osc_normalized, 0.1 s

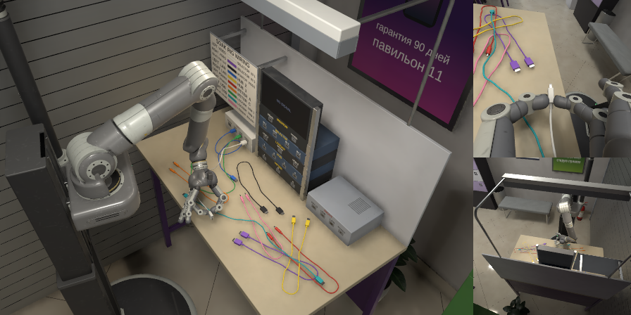R 405 16 62, -7 -76 -65, -99 -3 13, 6, tips 0 -17 158, 30 94 176, 0 12 159, -30 108 170. Camera 146 -994 1338, 25 68 -69, 94 -35 0

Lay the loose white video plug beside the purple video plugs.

[0.010, -0.095, -0.052, 0.018, 0.007, -0.012, 1.00, 0.000, 0.000, 0.000, 0.000, 0.000, 0.000, 0.000, 0.000, 0.000, 0.000, 0.000, 0.000]
